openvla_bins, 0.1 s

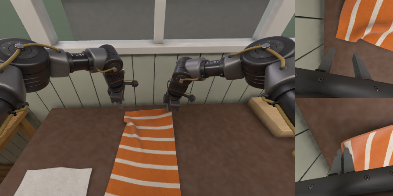R 116 62 748, -9 60 80, 2 80 -60, 3. L -137 25 723, 1 60 80, -6 80 -60, 42. Base. Head -2 41. Camera 637, 0 -75 -66

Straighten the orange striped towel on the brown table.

123 129 126 128 126 127 3 127 128 128 128 128 128 98 131 128 126 128 128
